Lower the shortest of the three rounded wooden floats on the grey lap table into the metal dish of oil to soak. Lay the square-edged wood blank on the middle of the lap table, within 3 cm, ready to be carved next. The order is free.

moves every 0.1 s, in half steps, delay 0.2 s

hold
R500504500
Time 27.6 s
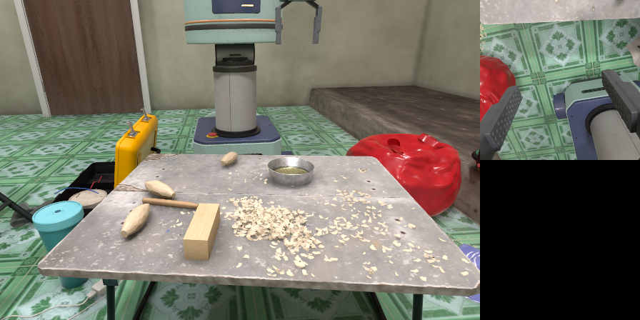C522 R535505450500600500400500492080e533350455

R500518500e500518500
R500534500e500534500
R500542500e500542502
R500534500e500534502
hold
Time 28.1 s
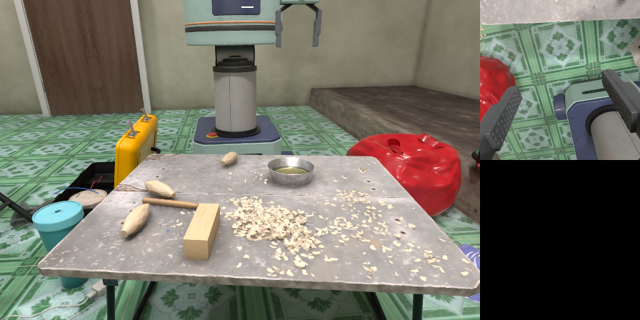C522 R535507450500600500400500492080e533353454

hold
hold
hold
hold
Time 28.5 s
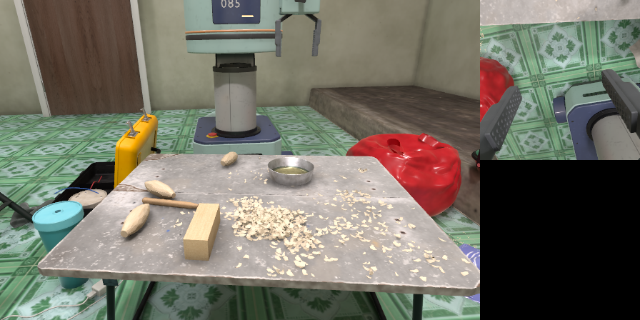C522 R535512450500600500400500492080e533357455

R488508481496500500466
R474518456492502499500
R456530426486504501500
R446538407482506500500
R439542394476506500500
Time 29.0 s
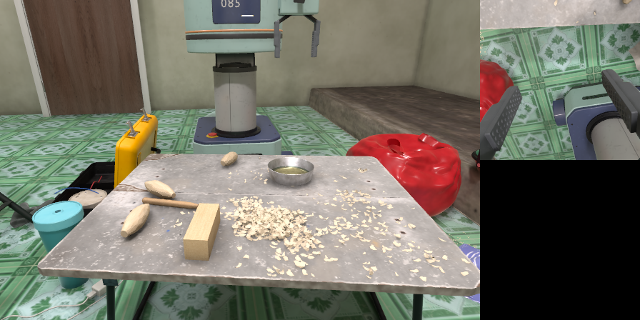C522 R534513447500600498400500492077e532358454

R433544390474506500500
R433544388472506500500
R435544388472506500500
R435546388470506499500
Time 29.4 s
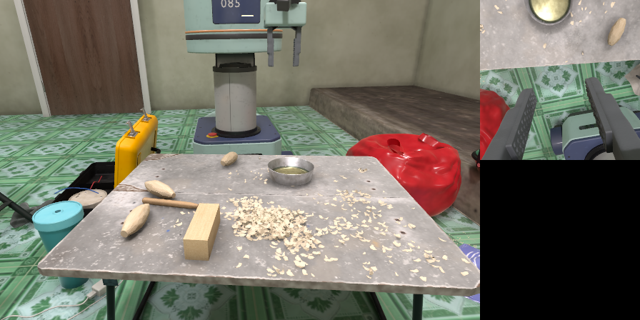C522 R524520430500599486400499495046e527366448

R435548390470508501500
R435552390470508501500
R437556392470508499500
R437558394470506499500
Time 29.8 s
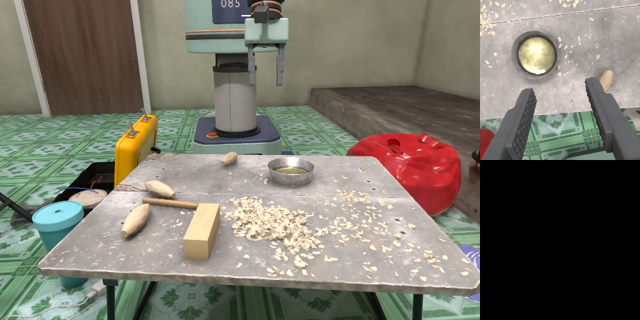C522 R513528411499595470400499499046e521377442

R438562396472506500500
R442564399472506500500
R442568401474508500500
R446570407474506500500
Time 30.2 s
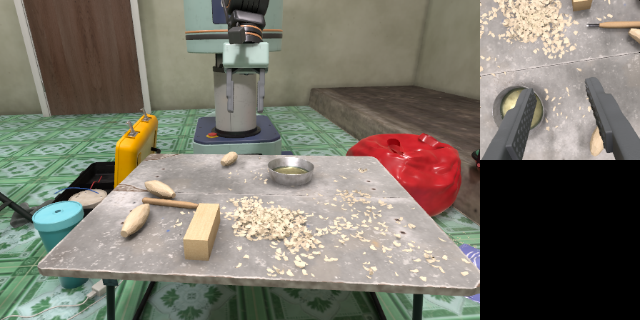C522 R502538393497589454400499504046e515392438

R449568413478506500500
R460560430482504500500
R470546447486504501500
R484526471
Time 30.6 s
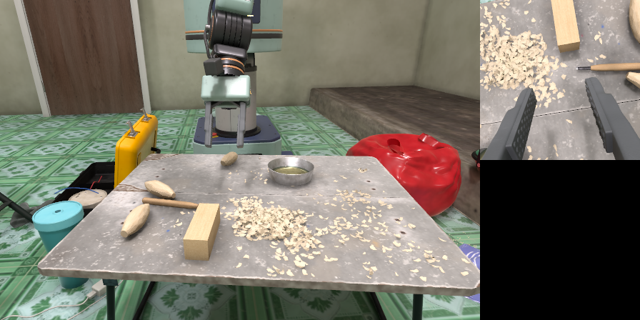C522 R492550376495581442400500508046e509411437

R493512487
hold
hold
hold
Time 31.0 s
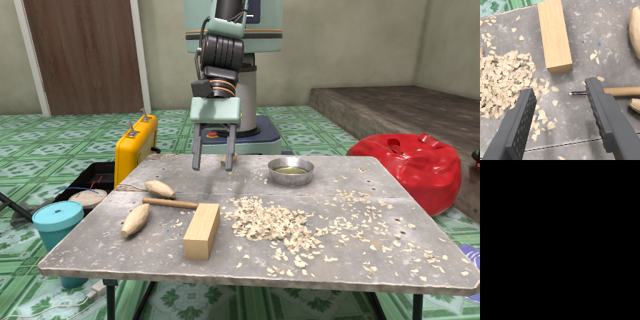C522 R488556369494578437400500509046e506421437

R498508478
R496518451
R495532419
R494544405
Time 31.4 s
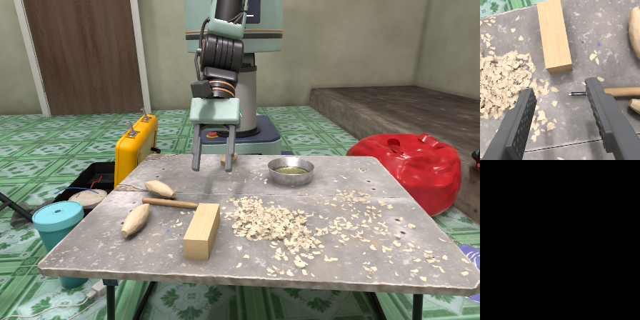C522 R488556369494578437400500509046e506421438

R495554415
R493560439
R497550468
R497536484498500500460
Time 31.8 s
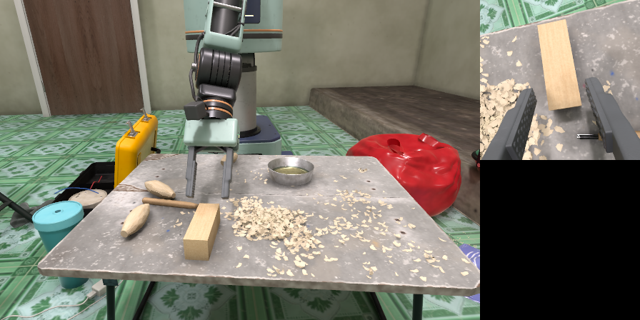C522 R487563354494578438400500510046e500436441

R501518492498500500460
R498508496500500500460
R498502498
hold
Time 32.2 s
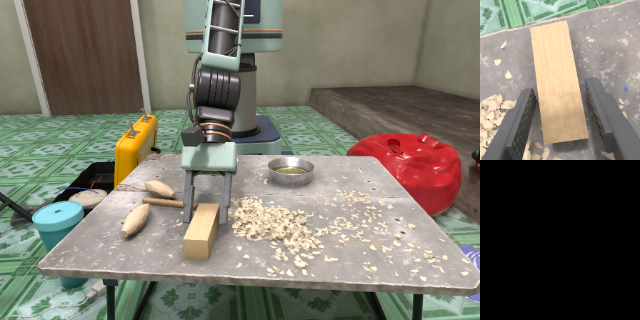C522 R487571350494578437400500509046e497451447

hold
R500498500
R500496500500500500461
R500492500
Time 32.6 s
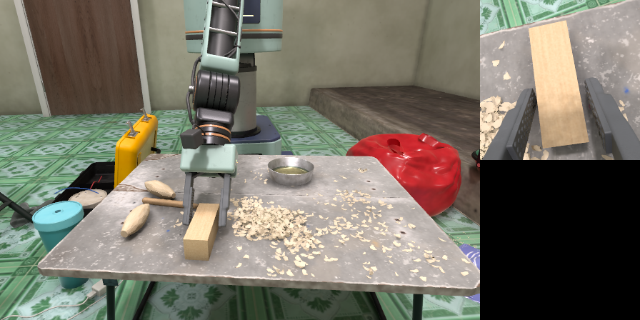C522 R486571349494578438400500510039e496452448

R500480500
R502464500
R500446500
R500436500
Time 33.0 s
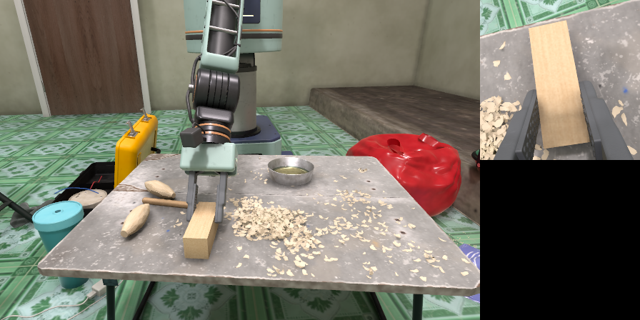C522 R486570349494578438400500510033e496450447

R500450500
R502472500
hold
hold
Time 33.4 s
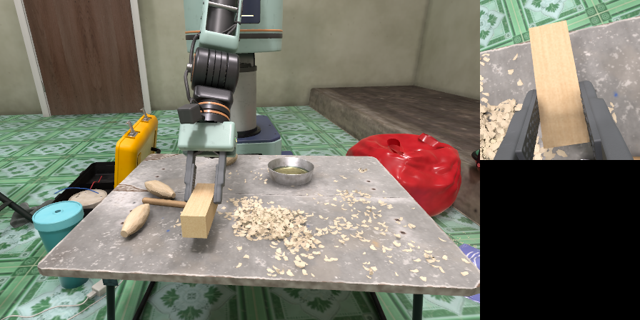C522 R486561349494578437400500510033e498437441

hold
R505492512498492500500
R514488525500480500500
R525482540500468500500
R532484547500458500500
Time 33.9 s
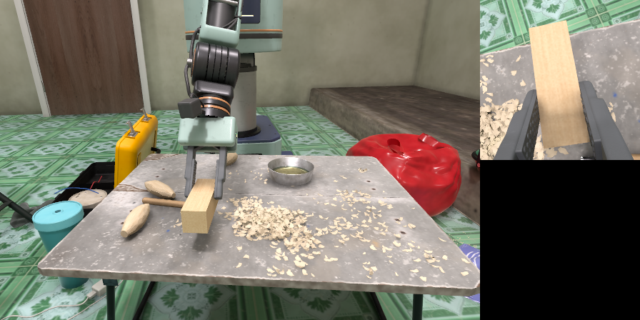C522 R487560350494578437400500509033e498435441

R538486553500454498500e445456489
R536490555500452498500e440466495
R536494555500452498500
R534496553500450500500
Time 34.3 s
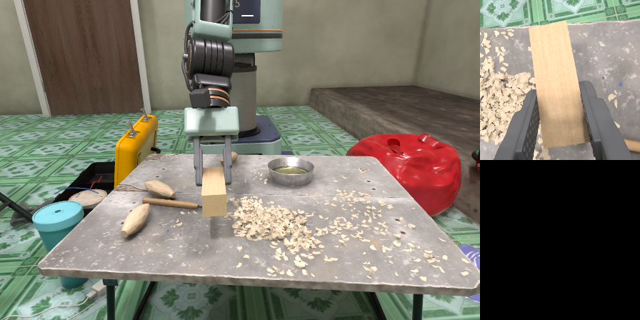C522 R491557357507578437401499487033e491426438

R534498551500450500500
R532498551500450500500
R530500553500452498500
R530502553500452498500
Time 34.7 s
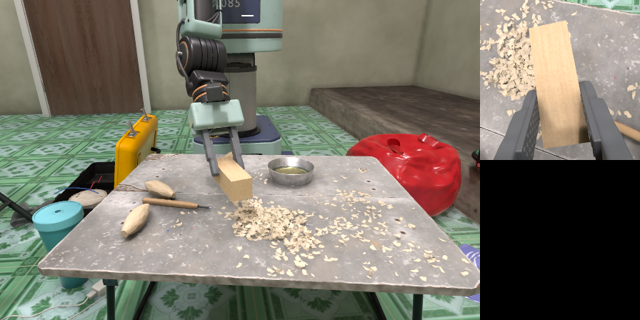C522 R498556366525578442409499460033e482423438

R532504555500452498500
R532506555500450500500
R532512555500450500500
R532520555500452500500
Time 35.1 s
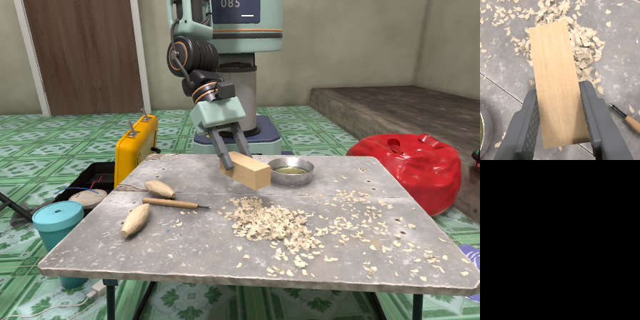C522 R503557375541577452424500435033e476422439

R528536549500454500500
R523548540500458500500
R514556525500470500500
R507556515
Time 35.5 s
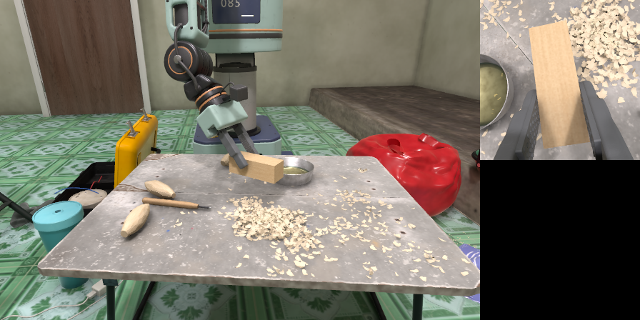C522 R508560384553577465445500416033e478425439

R502542504
R500526500
R500512498
R500506500
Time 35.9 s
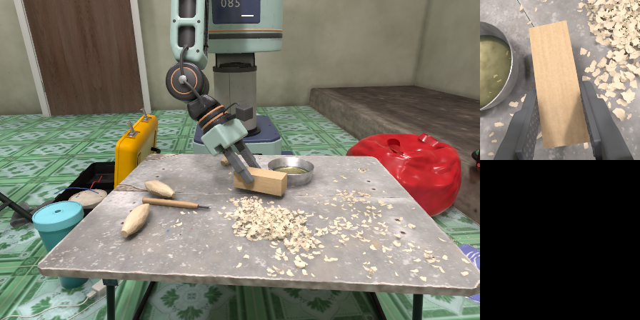C522 R510569387557577473457500410033e482436442

R500504500
R500504500500500500514
hold
R500502502
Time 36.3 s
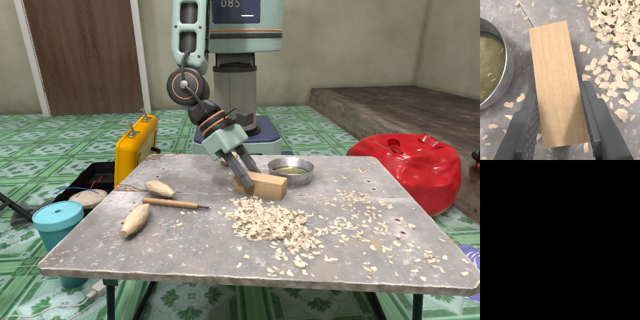C522 R510571387557577472457500410033e482438443

hold
hold
R500500500
hold
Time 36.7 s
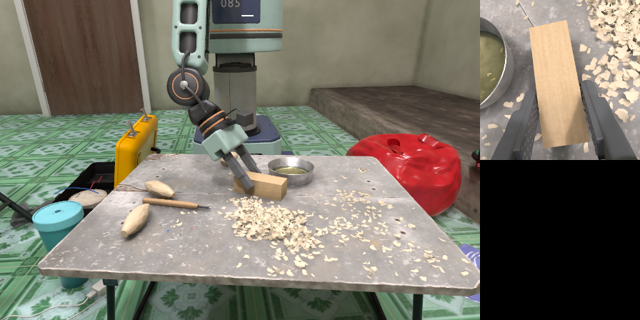C522 R510571387557578472457500410044e482439443

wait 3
R500472500
R498448502502502500500
R495432508506512502500
R495440518512526503495
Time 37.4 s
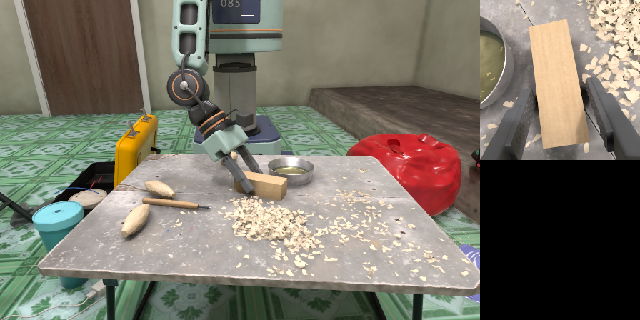C522 R510571387557577473457500410047e482438443

R494454530516536505500
R491466537518540505500
R489478541520542506500
R486486543520542506500
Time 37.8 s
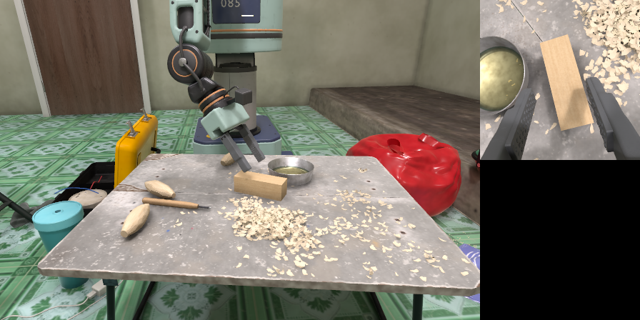C522 R509561390552580470446504416047e480423439

R486492543520542506500
R488494543518542505500
R489496541518542505500
R489498541518544505500
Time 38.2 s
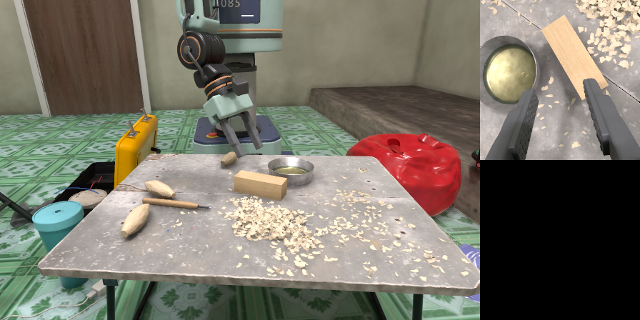C522 R507558397541585467427510433042e478414437

R487500541520544506500
R487502541519544508500
R487502539519542508500
R489502539518542505500
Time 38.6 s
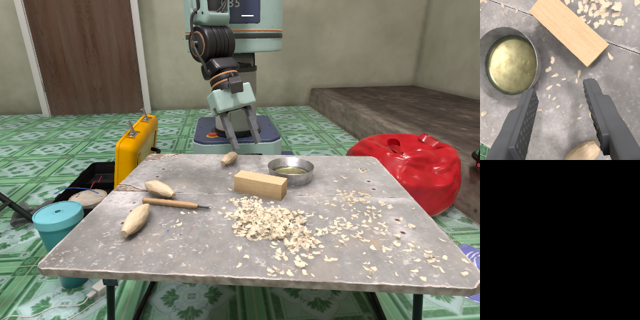C522 R505557404530590467412514455042e483410436

R489504541518542505500
R487504541518542505500
R489504541517542507500
R489504541520544506500
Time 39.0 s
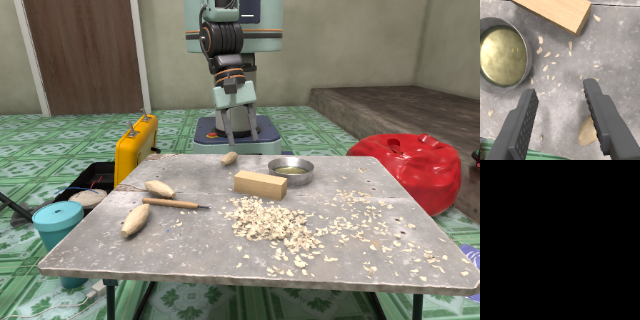C522 R503558411519594471403514481042e490407435

R488504543520544506500
R488502543520544506500
R488502545517542507500
R488502547517542507500
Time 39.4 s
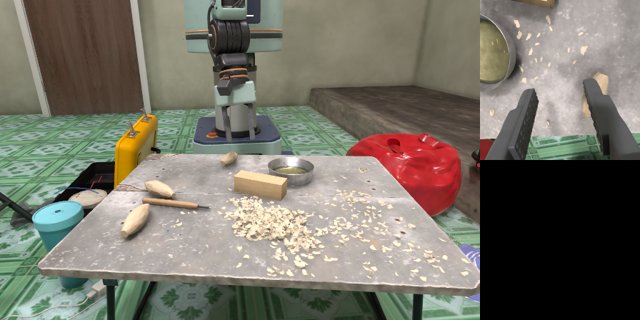C522 R501559418509597478401511508042e496406435

R486504547518542505500
R486504547518540505500
R489504541516534503500
R491502535512526503500
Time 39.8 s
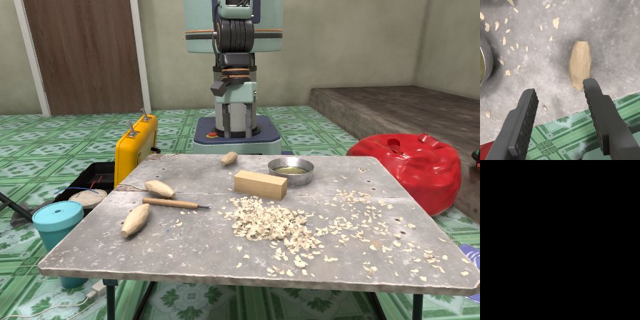C522 R499559426501599487406505533042e501405435

hold
R497500510
hold
hold
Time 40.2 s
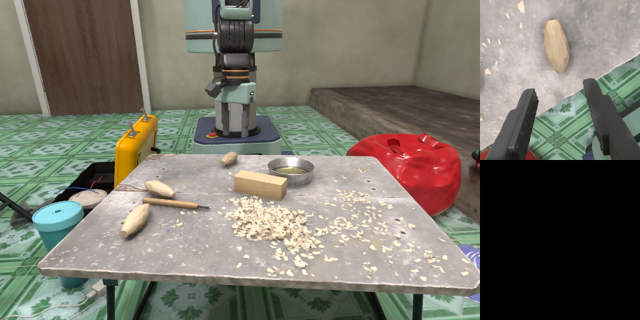C522 R497560432498600495413501549042e501405435

R495510490
R488522477500502500500
R481540464
R479550460
R484556471
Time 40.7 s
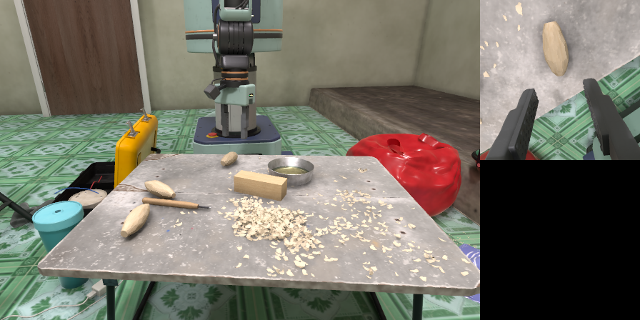C522 R496561431498600495413500549042e501407436

R489554483
R496542496
R498530500500500502460
R500516500500500502460
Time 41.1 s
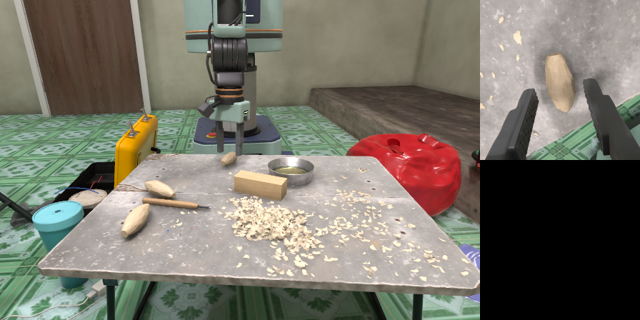C522 R493570425498600496413500550042e497416436

R500510498500500500460
R500504500500502500460
hold
hold
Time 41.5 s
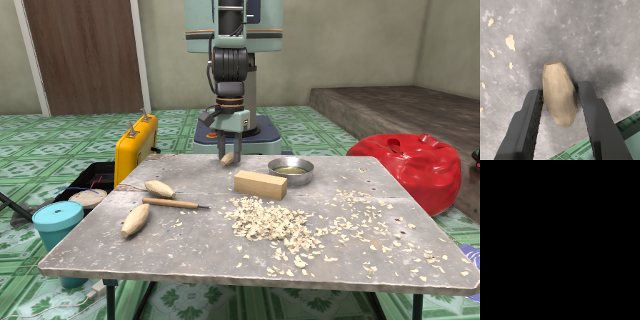C522 R493575425497600496413500550028e498420437

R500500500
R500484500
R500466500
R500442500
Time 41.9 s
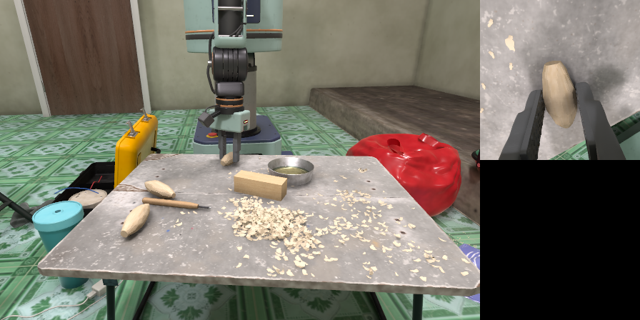C522 R493575425497600496414500551028e498420437

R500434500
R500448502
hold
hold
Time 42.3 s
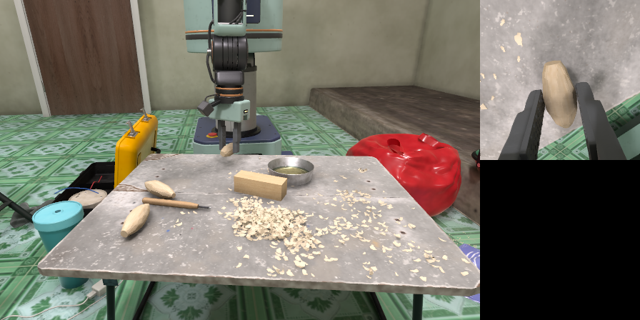C522 R493567425497600495414500551028e498413436

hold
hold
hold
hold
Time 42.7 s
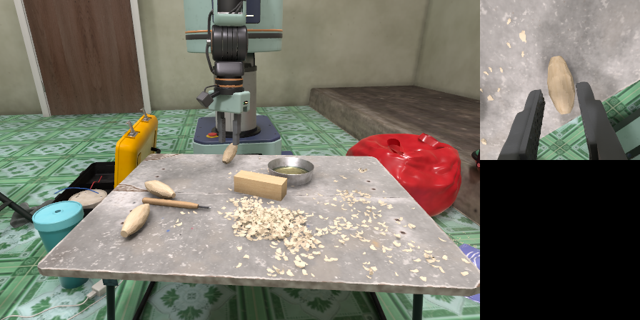C522 R493564425497600496414500551029e498409436

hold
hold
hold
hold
